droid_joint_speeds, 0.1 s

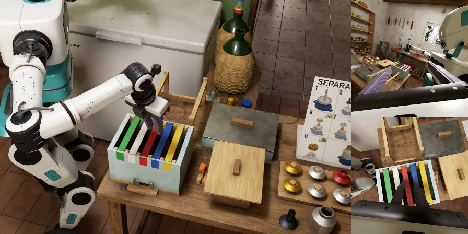R joints 79 89 -70 115 -78 82 -20, 402 -373 975, 20 25 -95, 72 -69 -3, 29. L joints 27 62 6 103 -30 86 -27, 360 232 1215, -4 -100 -7, -92 1 40, 128. Torso joints 345. Base. Camera 278 -1282 1822, 15 74 -66, 98 -17 3

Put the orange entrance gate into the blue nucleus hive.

[0.00, -0.22, 0.04, -0.16, -0.25, 0.09, 0.75, 0.77, 0.00, 0.00, -0.01, 0.00, 0.00, 0.00, 0.00, 0.00, 0.000, 0.000, 0.000, 0.00]
